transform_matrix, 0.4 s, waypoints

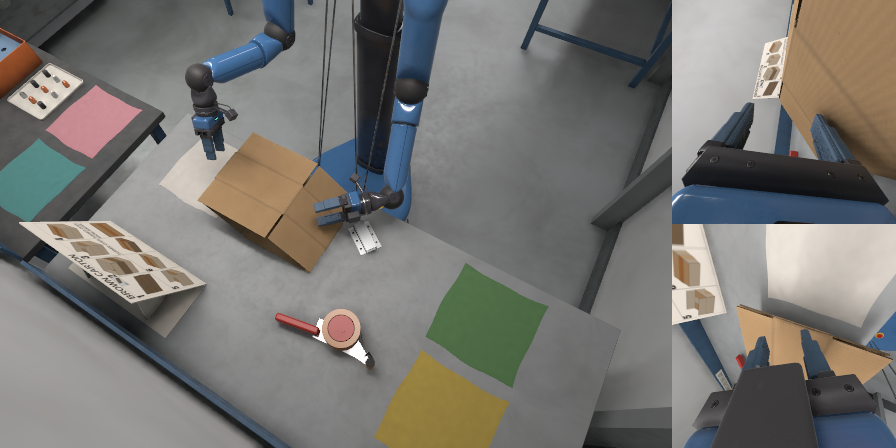R 533 -207 189, 39 22 -89, -85 -28 -44, 47. L 523 159 114, 72 -69 0, 0 0 -100, 80. Base. Camera 950 548 1239, -34 -27 -90, -53 85 -5
right matrix: 0.348 -0.850 0.395 0.533 -0.934 -0.281 0.218 -0.207 -0.075 -0.445 -0.892 0.189; gripper: 0.047
left matrix: -0.695 0.001 0.719 0.523 -0.719 0.005 -0.695 0.159 -0.004 -1.000 -0.003 0.114; gripper: 0.080
base: 0.000 0.000 0.000

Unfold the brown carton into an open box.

right matrix: 0.498 -0.692 0.522 0.535 -0.865 -0.358 0.351 -0.236 -0.056 -0.627 -0.777 0.186
left matrix: -0.695 0.000 0.719 0.522 -0.719 0.005 -0.695 0.161 -0.004 -1.000 -0.003 0.110
